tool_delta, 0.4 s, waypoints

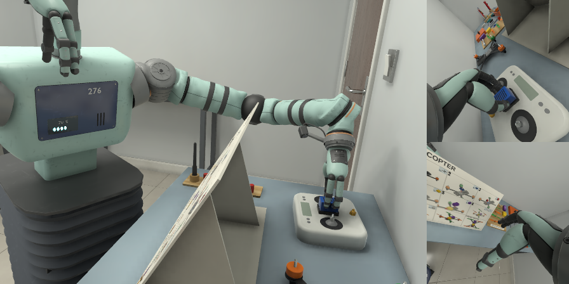R -231 45 487, -6 100 6, 69 8 -72, 81, tips 13 -10 103, 18 89 104, 3 90 105. L 270 335 625, -1 100 1, 16 -1 99, 21, tips 13 -22 104, 20 -56 105, 4 -56 105. Base. Camera 402, 1 32 95, 100 -4 0

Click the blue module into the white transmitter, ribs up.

R499499500 L501501514500500500485t505463482i497520492m500520490 B500500500
